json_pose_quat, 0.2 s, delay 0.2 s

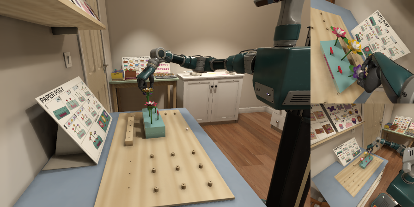R 604 -191 168, 0 0 -100, 70 71 0, 1, tips 17 33 107, 19 56 109, 7 43 69, -10 41 61, -21 39 56. Base. Camera 490 691 404, 7 -94 -32, -100 -7 -3
{"arm": {"position": [0.604, -0.191, 0.168], "rotation": [0.002, -0.381, -0.924, -0.001], "gripper": 0.001, "thumb": [0.017, 0.033, 0.107], "index": [0.019, 0.056, 0.109], "middle": [0.007, 0.043, 0.069], "ring": [-0.010, 0.041, 0.061], "little": [-0.021, 0.039, 0.056]}, "base": [0.000, 0.000, 0.000]}

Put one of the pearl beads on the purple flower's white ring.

{"arm": {"position": [0.604, -0.191, 0.166], "gripper": 0.005, "thumb": [0.018, 0.031, 0.107], "index": [0.019, 0.059, 0.109]}}
